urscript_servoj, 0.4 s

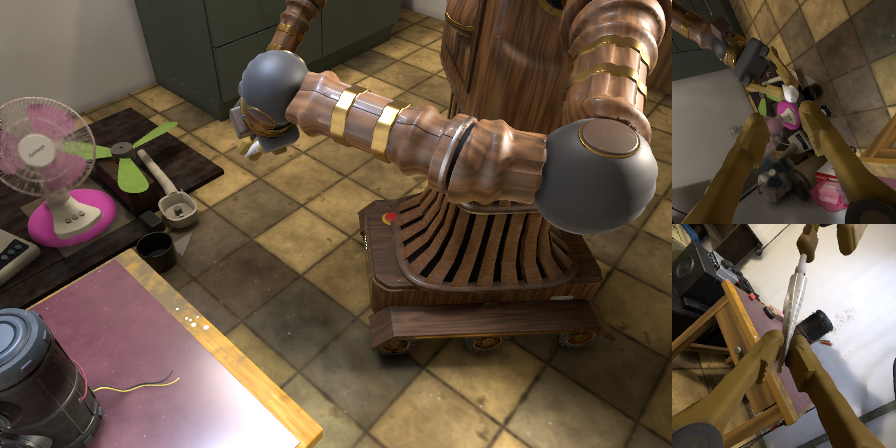R joints 76 3 52 55 54 -55 -4, 502 144 574, 0 100 6, 80 -4 60, 4. L joints 66 70 114 106 115 58 -129, 465 237 670, 19 -71 -68, -35 60 -72, 30. Torso joints 87. Camera 382 842 1054, -2 -73 -69, -100 3 0
servoj([1.3229, 0.0543, 0.9018, 0.9656, 0.9458, -0.9560, -0.0725]) # right
rq_move(245) # right
servoj([1.1432, 1.2137, 1.9845, 1.8586, 2.0147, 1.0071, -2.2550]) # left
rq_move(180) # left
set_torso([0.087])

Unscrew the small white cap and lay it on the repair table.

servoj([1.3216, 0.0536, 0.9016, 0.9638, 0.9460, -0.9560, -0.0722]) # right
rq_move(255) # right
servoj([0.9612, 1.3934, 2.0373, 2.1087, 1.8246, 0.6527, -2.7011]) # left
rq_move(187) # left
